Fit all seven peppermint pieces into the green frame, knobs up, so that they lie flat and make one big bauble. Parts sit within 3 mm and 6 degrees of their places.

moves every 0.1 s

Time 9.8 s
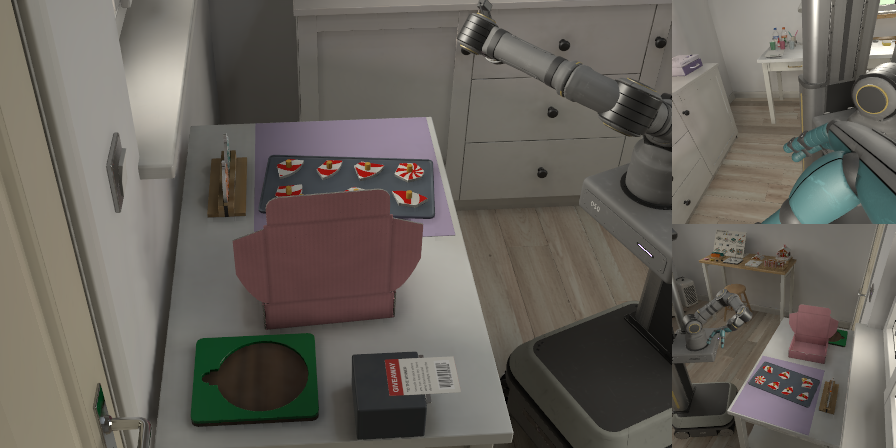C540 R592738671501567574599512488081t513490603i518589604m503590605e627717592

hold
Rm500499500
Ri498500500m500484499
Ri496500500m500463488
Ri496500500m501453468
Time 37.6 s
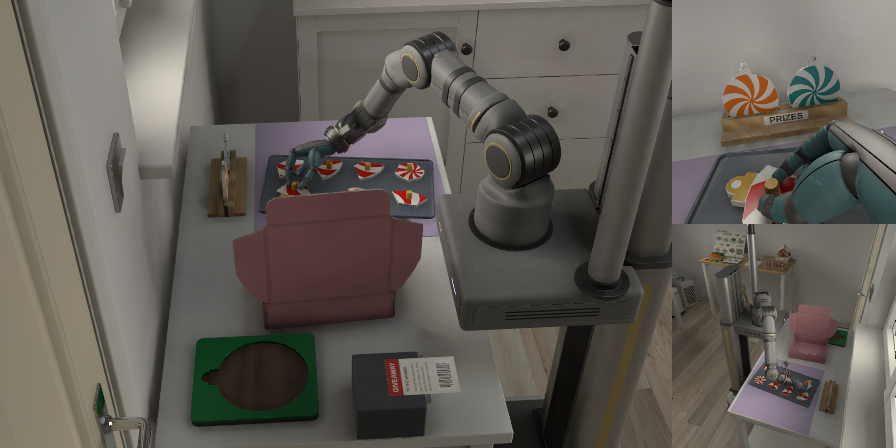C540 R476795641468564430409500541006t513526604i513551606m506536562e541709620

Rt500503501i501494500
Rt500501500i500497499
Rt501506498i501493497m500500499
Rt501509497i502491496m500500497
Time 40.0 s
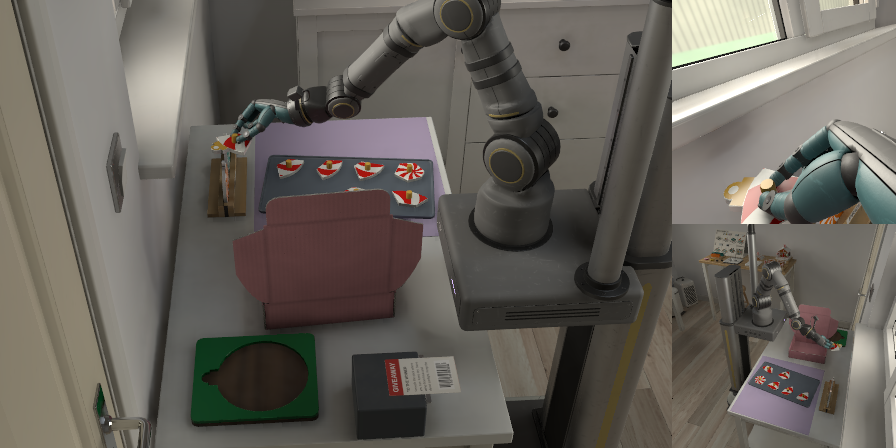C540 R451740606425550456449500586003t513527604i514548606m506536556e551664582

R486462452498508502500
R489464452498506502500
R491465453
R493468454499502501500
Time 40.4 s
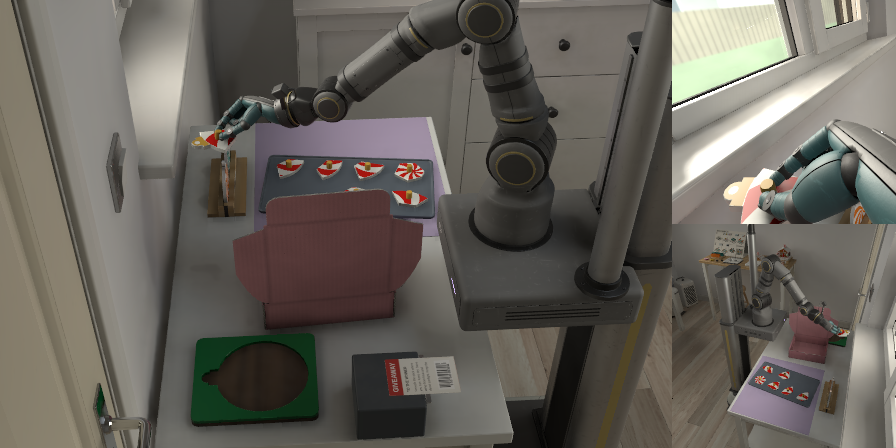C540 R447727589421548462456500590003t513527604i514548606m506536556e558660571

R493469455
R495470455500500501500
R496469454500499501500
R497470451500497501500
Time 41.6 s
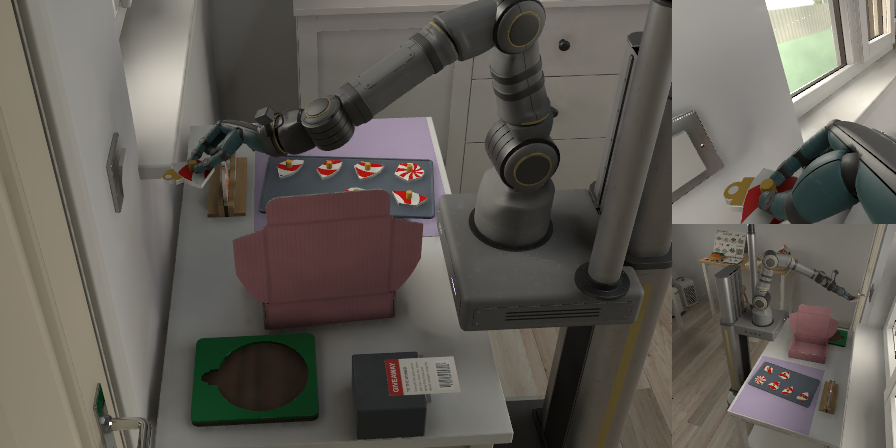C540 R446705531422549460455500589003t513527604i514548606m506536556e561659561

R505542457502510496500
R505551466501511496500
R506556474501512496500
R506559481501512496500
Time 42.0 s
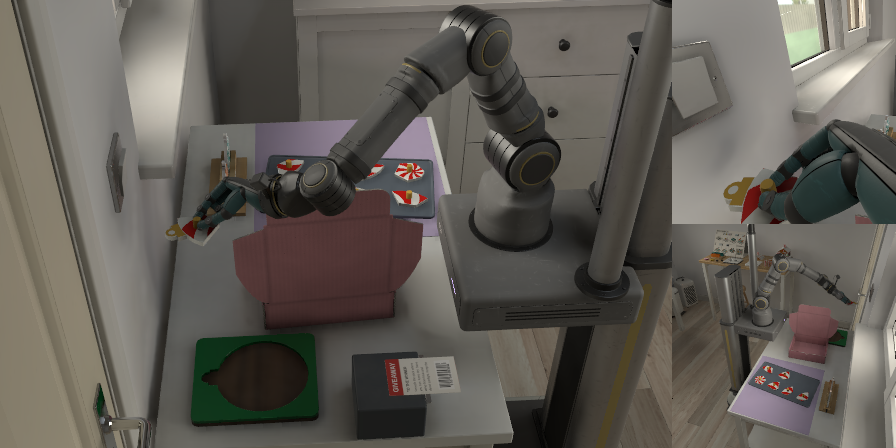C540 R448722518420554472467500594003t513527604i514548606m506536556e548665552

R506561485501513496500
R506562488501513496500
R506562489501512496500
R506561489501512496500
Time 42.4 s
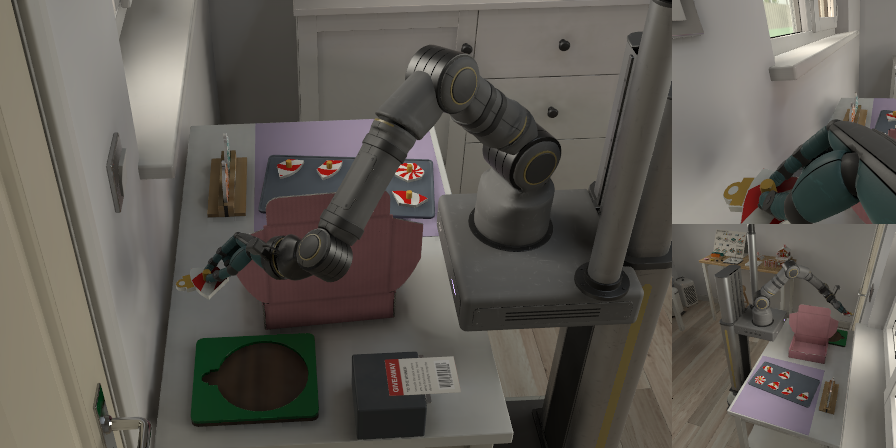C540 R450745513420558485482500598003t513527604i514548606m506536556e537676543

R505561489500512496500
R505562490500512496500
R505562491500511496500
R505558492500509497500
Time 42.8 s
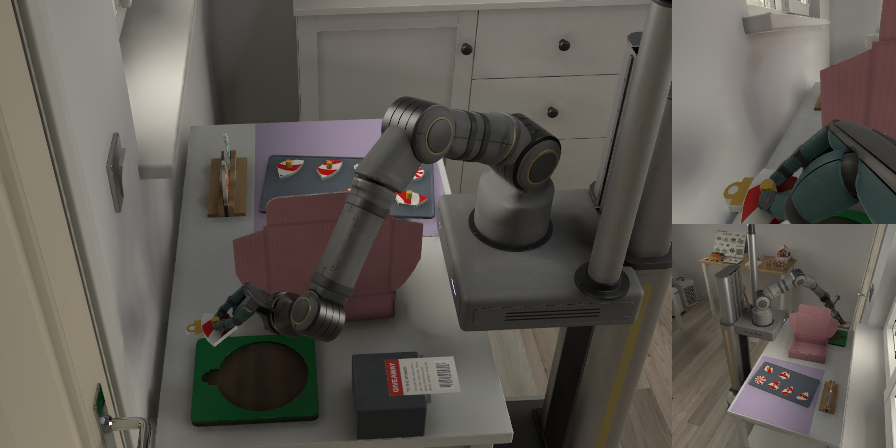C540 R452767509421562498497500600003t513527604i514548606m506536556e528692533

R504552493500508498500
R503542495500506498500
R502532497
R501521499
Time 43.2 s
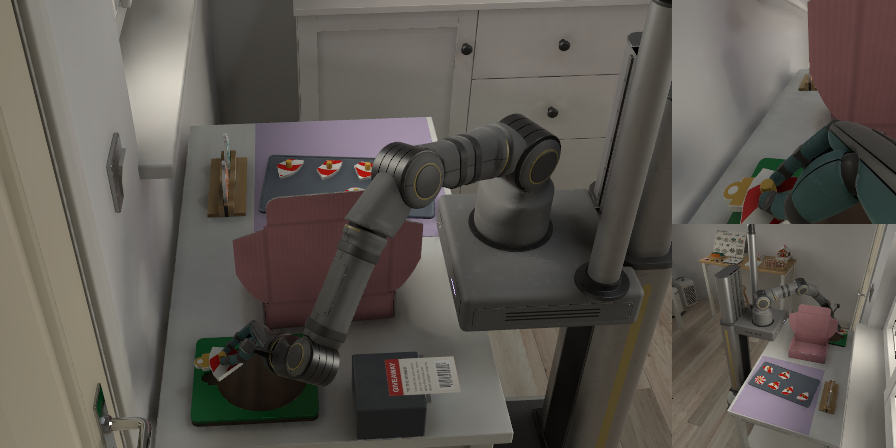C540 R454784507423564505505499600003t513527604i514548606m506536556e526707527

R500510501499500500500
R500503501
hold
hold
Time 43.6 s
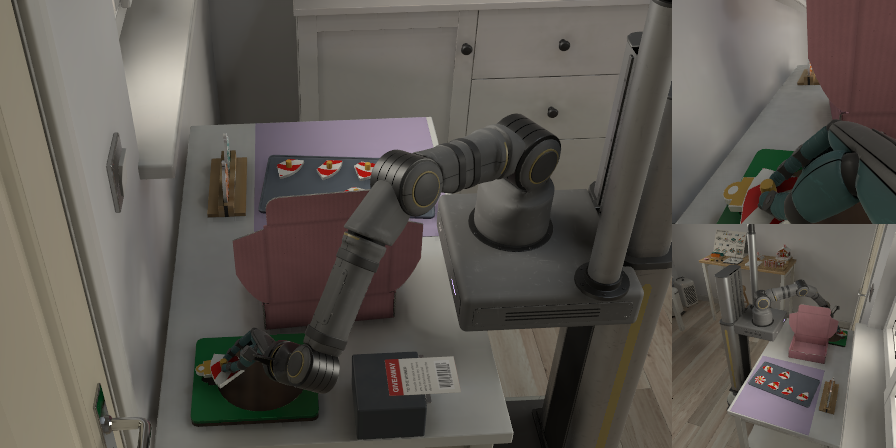C540 R454787507423564504506500600003t513527604i514548606m506536556e525709527

hold
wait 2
R500498502
hold
hold
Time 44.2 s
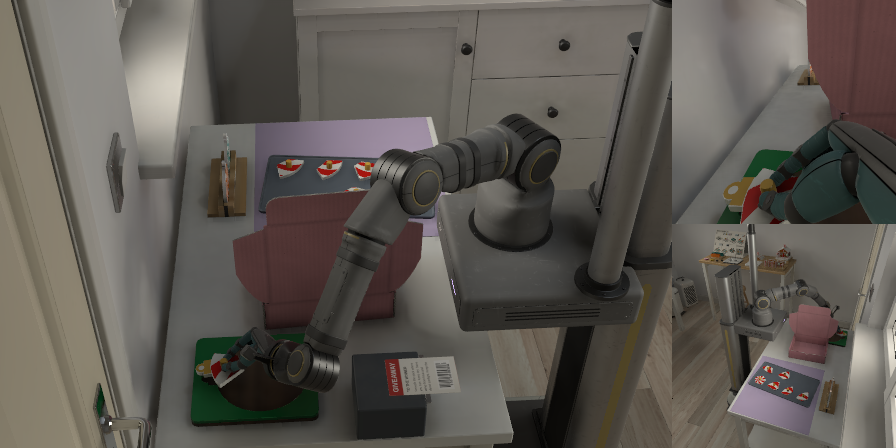C540 R454786507423564504505500600003t513527604i514548606m506536556e525709527

hold
R501500501501501501500
R503501501501502503500
R506504501502503507500
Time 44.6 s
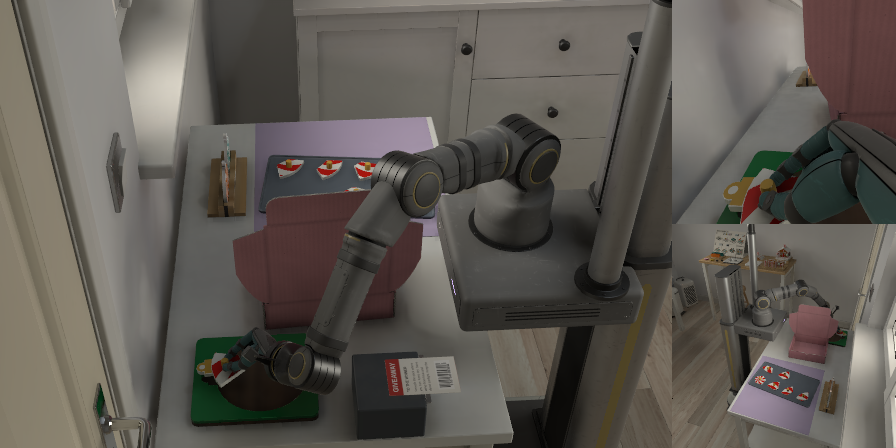C540 R454787507422562506507499600003t513527604i514548606m506536556e526709527

R508507502502504509500
R507509502502504508500
R504509502
R501507501
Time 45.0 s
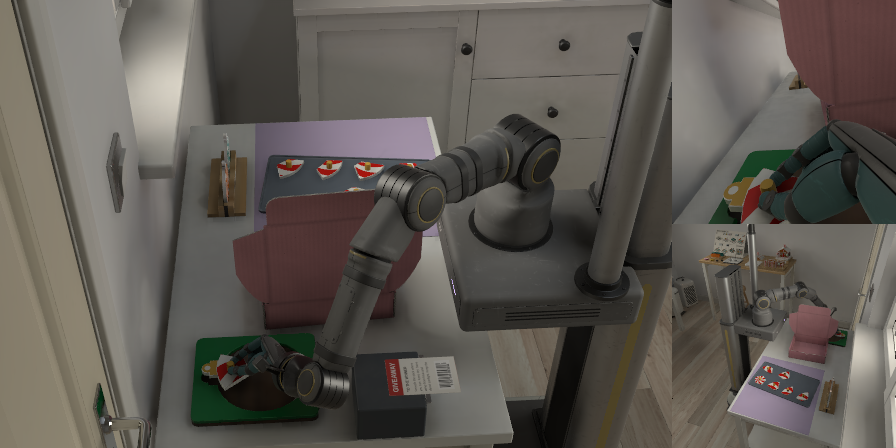C540 R456790508417555510511498599003t513527604i514548606m506536556e527714524

R500505501
hold
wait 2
R500500501
R500501501
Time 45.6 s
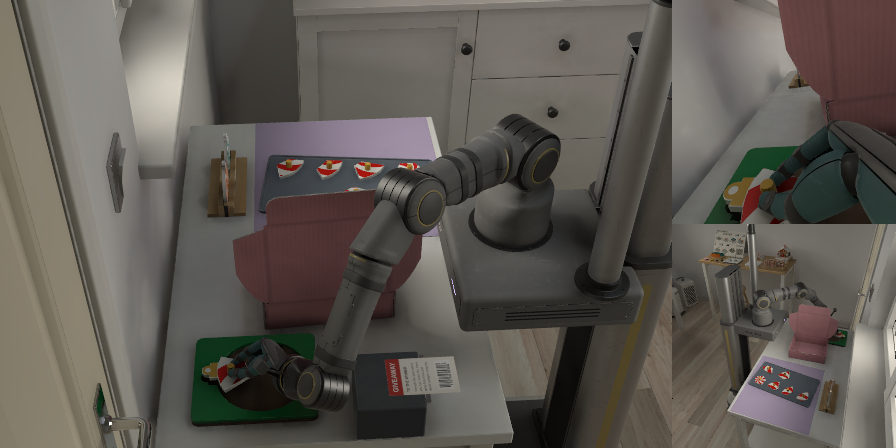C540 R456791507417555510511498599003t513527604i514548606m506536556e527715524

R500503501
R500505501
hold
hold
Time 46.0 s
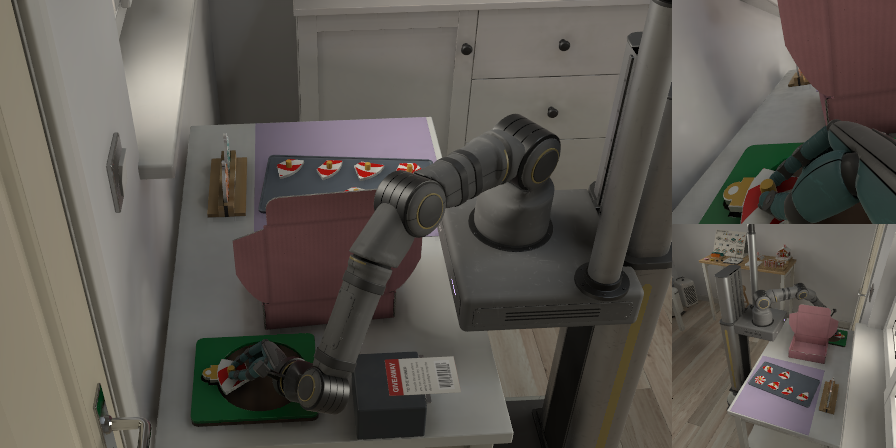C540 R456792508417555510511498599003t513527604i514548606m506536556e527716524

hold
R499502501
R499504501
R500505501
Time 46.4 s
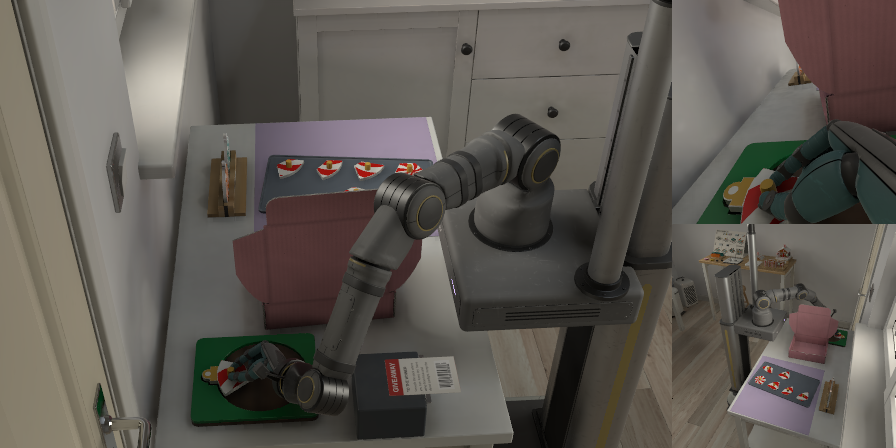C540 R456793508417555510511498599003t513527604i514548606m506536556e527717523

R500505500
R499504500500500501500
R497502500
R498501501
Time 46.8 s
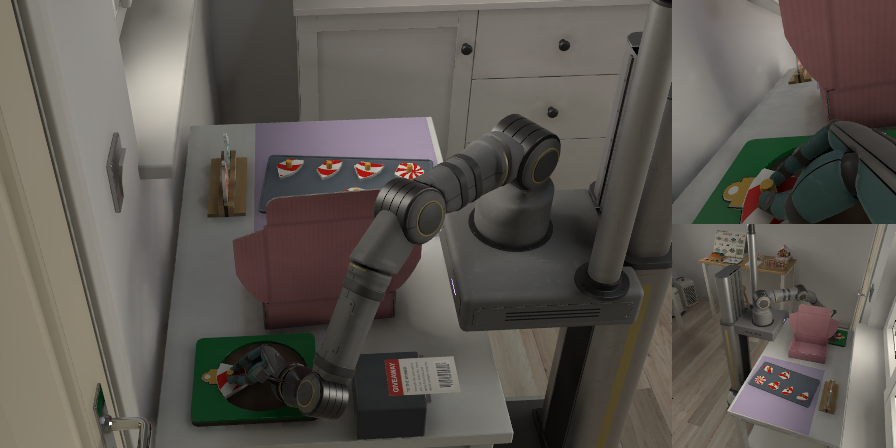C540 R456795507417555510511498599003t513527604i514548606m506536556e527719523

hold
hold
hold
Rt501502500i500497499
Rt499500500i500499500
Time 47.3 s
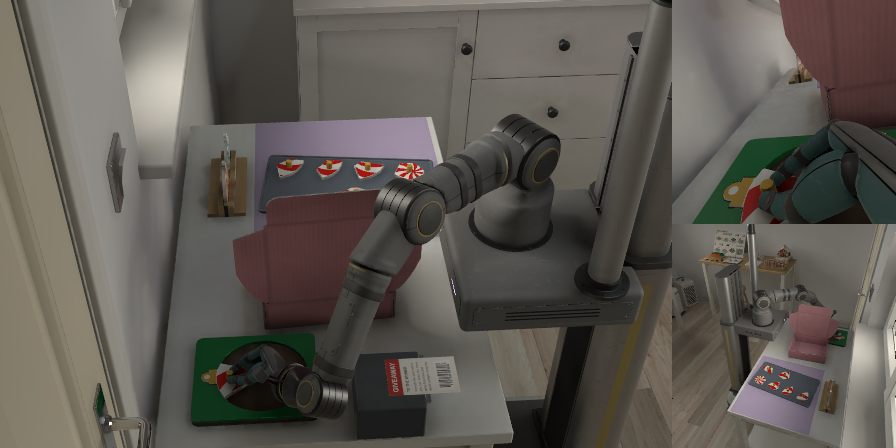C540 R455795507417555510511498599003t513527604i514548606m506536556e527720523

Rt500499500i500501500
Rt500498500i500502500
R499500501t500498500i500503500
Rt501497500i500503500
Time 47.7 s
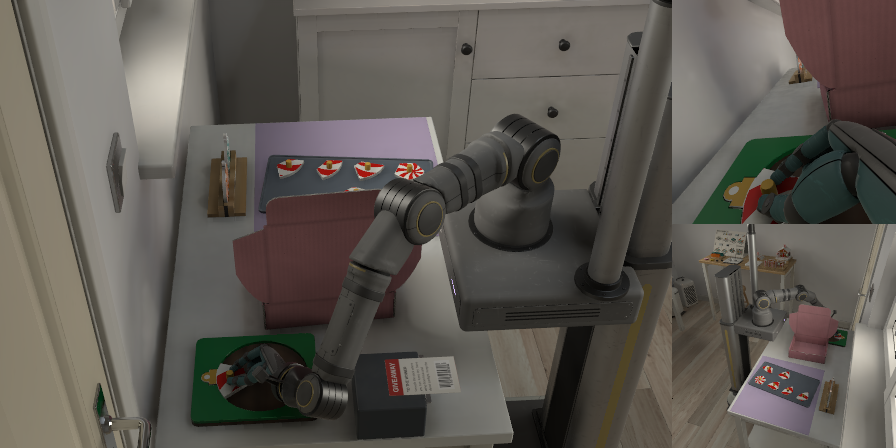C540 R455795507417555510511498599006t513524605i514551606m506536556e527720523

Rt500494500i499509500m500500502
Rt500496500i499507499
Rt500498500
Rm500500502
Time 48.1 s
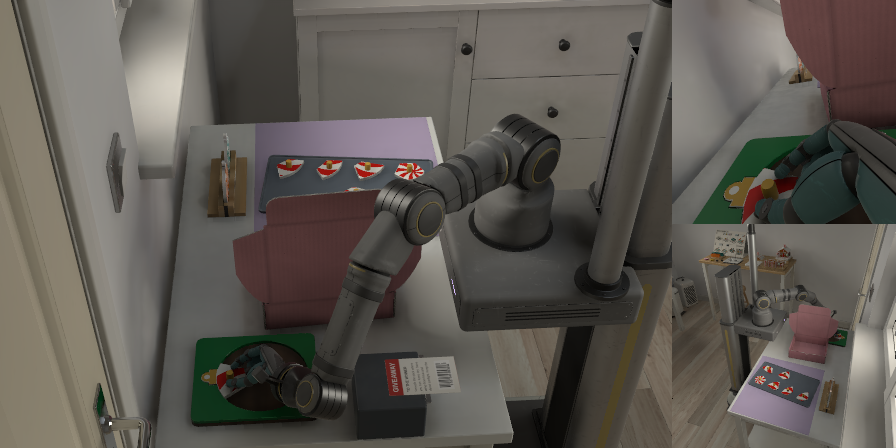C540 R455795507417555510511498599014t513520605i513558605m506536559e527720523

hold
Rm500500502
R500496501499500500500m499500502
R500491501498500500500
R500485501m500500502
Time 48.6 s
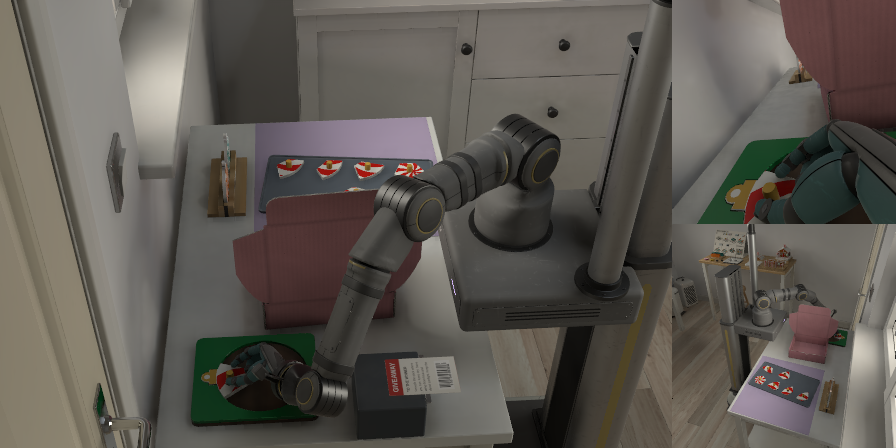C540 R455793507417555510511499599014t513520605i513558605m505536561e527718523

R500479501
R503475504499499500500
R507472509499497499500
R517474517499494498500
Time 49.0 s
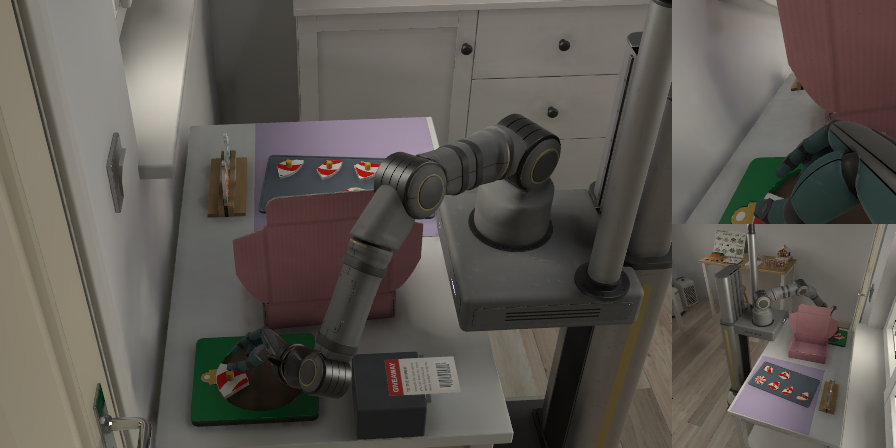C540 R457785509417555507509500600014t513520605i513558605m506536562e527709525

R530478524500493496500
R535480526500492496500
R532480523500492496500
R522483517500493497500
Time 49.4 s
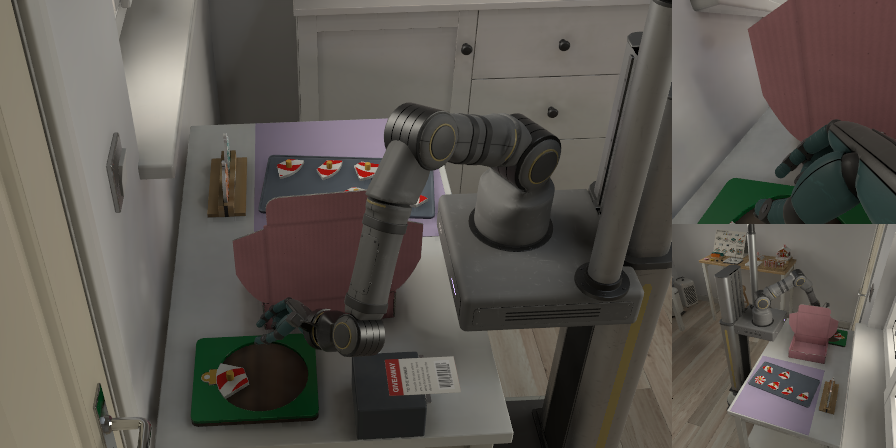C540 R468777517419559498498501600014t513520605i513558605m506536562e530691532

R511490510
R504496504
hold
hold
B499500500
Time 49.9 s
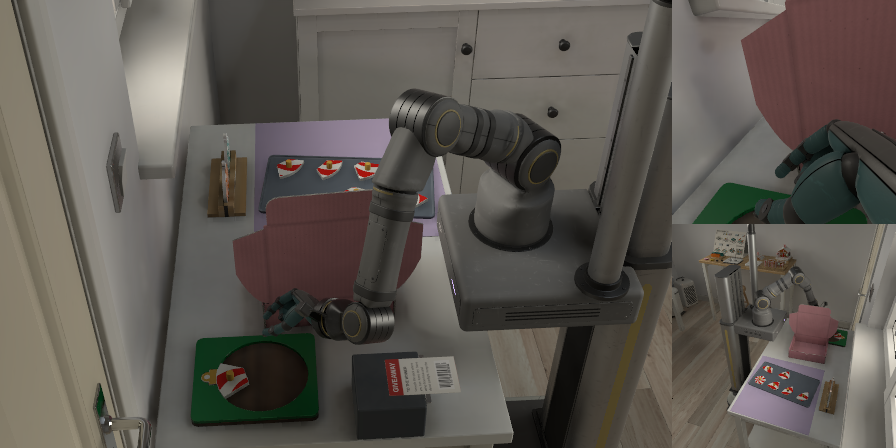C540 R470776518420560496496500600014t513520605i513558605m506536562e532686534

B490500499
B476501498
B463501497
B459502496
